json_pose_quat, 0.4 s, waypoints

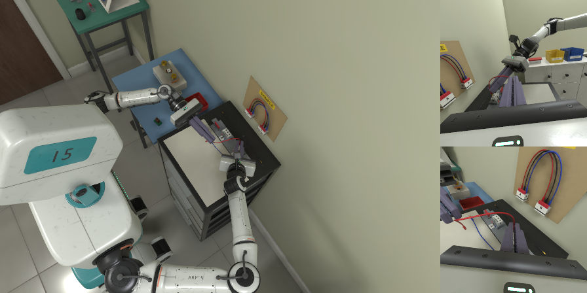R 616 -23 73, 61 62 -50, 71 -70 0, 5. L 510 36 134, 18 -98 -12, -98 -18 -1, 3. Base. Camera 191 -350 1128, 30 31 -90, 83 -56 8
{"right": {"position": [0.616, -0.023, 0.073], "rotation": [0.192, -0.798, -0.336, -0.462], "gripper": 0.005}, "left": {"position": [0.510, 0.036, 0.134], "rotation": [0.422, 0.575, -0.481, 0.510], "gripper": 0.003}, "base": [0.000, 0.000, 0.000]}

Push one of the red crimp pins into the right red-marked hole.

{"right": {"position": [0.616, -0.022, 0.072], "rotation": [0.191, -0.798, -0.336, -0.463], "gripper": 0.000}, "left": {"position": [0.510, 0.034, 0.133], "rotation": [0.423, 0.574, -0.481, 0.510], "gripper": 0.007}}
